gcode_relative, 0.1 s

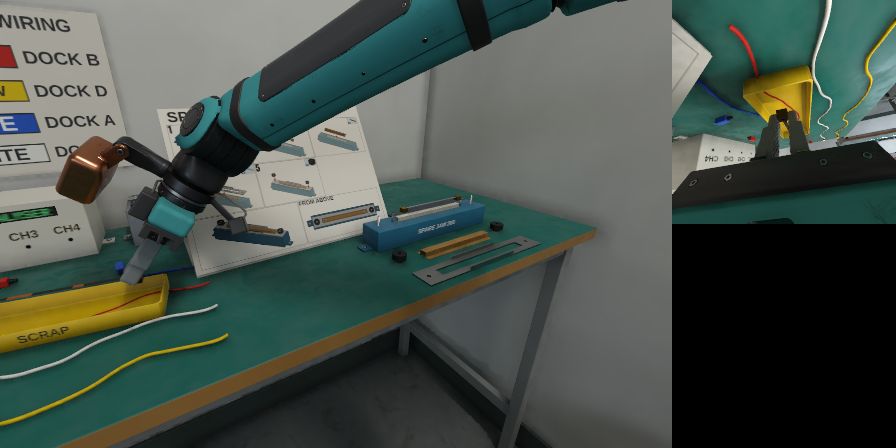R 706 469 58, 15 61 -78, -97 24 0, 13. Camera 230 461 278, 76 -54 -37, -58 -81 -1

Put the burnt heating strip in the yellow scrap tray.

G91 G1 X0.0 Y0.6 Z-9.3 A0.0 B0.0 C0.0 S0.4
